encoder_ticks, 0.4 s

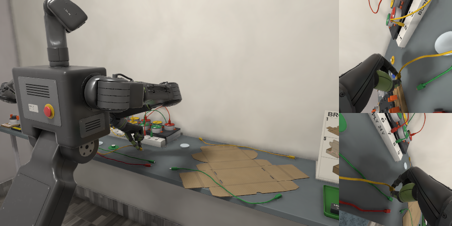R joints 82 6 -113 113 47 -109 103, 372 -45 866, 0 -46 -89, 100 -1 0, 0, tips 13 40 125, 19 60 127, 7 45 63, -10 42 56, -22 41 51. L joints 39 75 -69 129 10 -83 58, 399 401 876, 3 55 -84, -100 -6 -8, 1, tips 15 -35 124, 16 -58 125, 7 -45 64, -10 -43 57, -22 -41 52. Torso joints 429. Base. Camera -524 -746 1339, 83 49 -26, 51 -86 0
2984,2111,759,3339,2578,810,3225,0,13,40,125,19,60,127,7,45,63,-10,42,56,-22,41,51,2496,2898,1259,3511,2160,1105,2712,1,15,-35,124,16,-58,125,7,-45,64,-10,-43,57,-22,-41,52,429,0,0,2048

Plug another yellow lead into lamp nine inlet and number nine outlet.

3049,2273,832,3386,2566,971,3171,0,19,59,118,19,39,119,7,45,63,-10,43,56,-22,42,51,2595,2764,1343,3454,2303,1051,2719,0,16,-42,122,17,-51,123,7,-45,64,-10,-42,57,-21,-41,52,430,0,0,2048
